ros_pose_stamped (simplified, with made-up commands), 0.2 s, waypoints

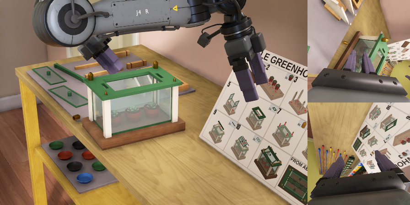R 405 -304 261, 32 -22 -92, 56 83 0, 94. L 147 165 151, 61 -25 -75, 53 -57 63, 22. Base. Camera -17 -1251 688, 18 89 -42, 98 -20 0
right_pose: {position: {x: 0.4054, y: -0.3035, z: 0.2615}, orientation: {x: 0.289, y: 0.937, z: -0.057, w: 0.187}}
right_gripper: {position: 0.0940}
left_pose: {position: {x: 0.1466, y: 0.1648, z: 0.1511}, orientation: {x: 0.853, y: 0.383, z: 0.245, w: 0.257}}
left_gripper: {position: 0.0220}
base: {forward: 0.0000, left: 0.0000, turn_left: 0.000}

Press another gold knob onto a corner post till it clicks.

right_pose: {position: {x: 0.4055, y: -0.3038, z: 0.2615}, orientation: {x: 0.285, y: 0.939, z: -0.059, w: 0.183}}
left_pose: {position: {x: 0.1658, y: 0.1683, z: 0.1203}, orientation: {x: 0.778, y: 0.580, z: 0.119, w: 0.209}}
base: {forward: -0.0004, left: 0.0002, turn_left: 0.000}
